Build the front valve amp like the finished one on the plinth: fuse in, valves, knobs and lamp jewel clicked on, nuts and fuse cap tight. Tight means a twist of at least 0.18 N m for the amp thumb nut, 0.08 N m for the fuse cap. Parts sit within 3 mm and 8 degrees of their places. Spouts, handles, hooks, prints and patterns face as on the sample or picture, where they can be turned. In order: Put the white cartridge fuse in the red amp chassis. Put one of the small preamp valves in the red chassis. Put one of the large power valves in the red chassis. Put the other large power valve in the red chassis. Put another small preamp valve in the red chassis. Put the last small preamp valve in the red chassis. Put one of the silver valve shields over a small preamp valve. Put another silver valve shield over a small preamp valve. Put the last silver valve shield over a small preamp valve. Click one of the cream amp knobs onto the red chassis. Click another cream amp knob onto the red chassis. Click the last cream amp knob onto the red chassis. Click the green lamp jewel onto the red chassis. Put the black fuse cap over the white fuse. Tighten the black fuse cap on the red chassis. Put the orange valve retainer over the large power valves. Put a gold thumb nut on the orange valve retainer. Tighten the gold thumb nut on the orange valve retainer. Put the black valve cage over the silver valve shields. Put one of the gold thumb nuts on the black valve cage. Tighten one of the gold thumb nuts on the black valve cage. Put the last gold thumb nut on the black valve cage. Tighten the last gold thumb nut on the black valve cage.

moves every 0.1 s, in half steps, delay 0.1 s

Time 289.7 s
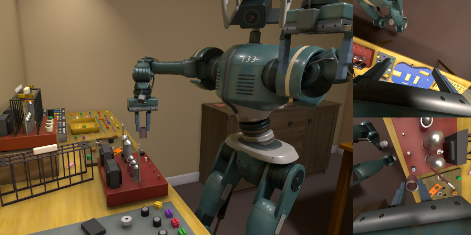C515 R468576481500600501406501467029e459520554 L568511379499600500556501417110e641472385

R507480392
R500484390
R494488390
R492492390500502500500
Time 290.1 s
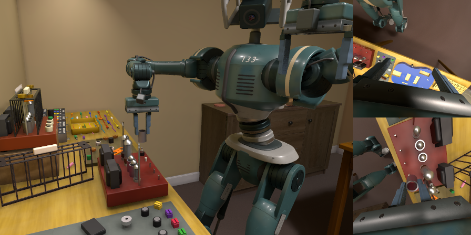C515 R468573458500600501405500468029e453518530 L568511379499600500556501417110e641472385

R492496390
R497504399
R500514411498500501500
R504524432
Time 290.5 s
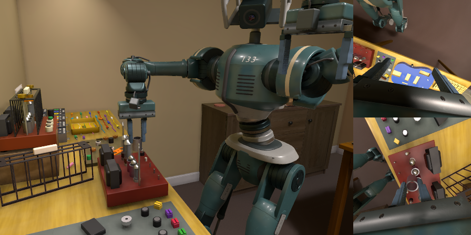C515 R468573437500600501405501469029e454519509 L568511379499600500556501417110e641472385

R505530457
R502528479
R500518494
hold
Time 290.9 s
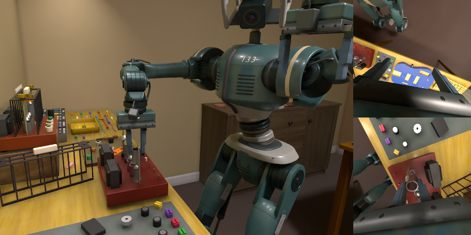C515 R468578430500600501405500469029e456522503 L568511379499600500556501417110e641472385

hold
R500502500
hold
hold
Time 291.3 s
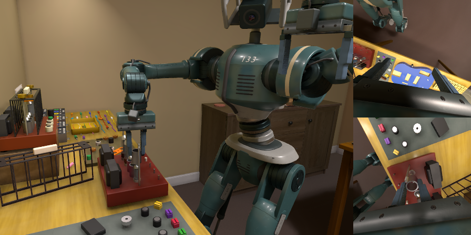C515 R468579431500600501405500469029e456522503 L568511379499600500556501417110e641473385

hold
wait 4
R500508500500502500509
R500522500
R500540500500500500509
